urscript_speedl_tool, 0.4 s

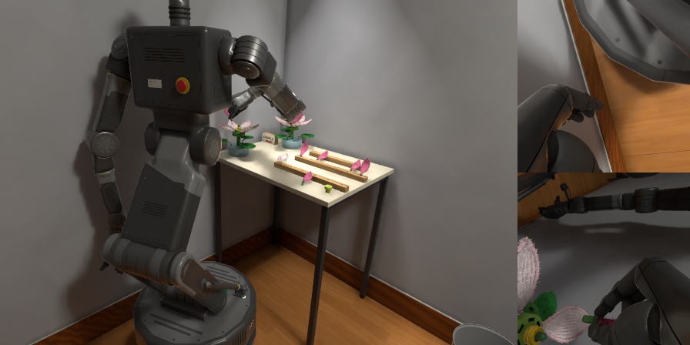R -120 301 1490, -53 76 38, -58 0 -82, 0, tips 15 35 125, 16 56 126, 7 45 63, -10 42 56, -22 42 51. L -565 841 1034, -34 73 -59, -24 -67 -70, 96, tips 15 12 123, 21 -106 124, 4 -106 125, -13 -107 122, -28 -104 102. Base. Camera 1256, 1 36 93, 100 -3 0

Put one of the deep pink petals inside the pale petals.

speedl(in_tool([0.050, -0.065, 0.051, -0.21, -0.13, -0.19]), a=5) # right
rq_move(255) # right
set_thumb([0.000, 0.000, 0.000]) # right
set_index([0.000, 0.000, 0.000]) # right
set_middle([0.000, 0.000, 0.000]) # right
set_ring([0.000, 0.000, 0.000]) # right
set_little([0.000, 0.000, 0.000]) # right
speedl(in_tool([0.000, 0.000, 0.000, 0.00, 0.00, 0.00]), a=5) # left
rq_move(0) # left
set_thumb([0.000, 0.000, 0.000]) # left
set_index([0.000, 0.000, 0.000]) # left
set_middle([0.000, 0.000, 0.000]) # left
set_ring([0.000, 0.000, 0.000]) # left
set_little([0.000, 0.000, 0.000]) # left
set_base([0.000, 0.000, 0.000])
